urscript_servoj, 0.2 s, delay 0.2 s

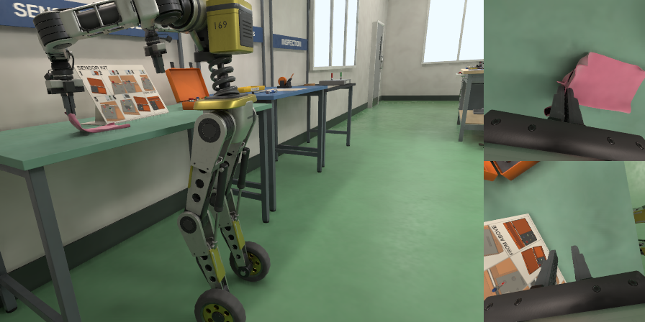R joints 98 52 -94 108 -87 100 -16, 415 -252 1045, -5 -16 -99, -94 33 0, 25. L joints 74 38 -85 81 -101 83 22, 508 210 902, 0 -1 -100, -35 -94 1, 3. Torso joints 462. Base. Camera -487 1049 1011, 35 -90 -28, -94 -35 -5
servoj([1.7152, 0.9099, -1.6359, 1.8789, -1.5185, 1.7509, -0.2728]) # right
rq_move(197) # right
servoj([1.2908, 0.6704, -1.4832, 1.4173, -1.7686, 1.4501, 0.3908]) # left
rq_move(248) # left
set_torso([0.462])
set_base([0.000, 0.000, 0.0000])

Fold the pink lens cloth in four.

servoj([1.3045, 0.6633, -1.4796, 1.4318, -1.7635, 1.4725, 0.4115]) # left
rq_move(246) # left
set_base([0.000, 0.000, 0.0002])
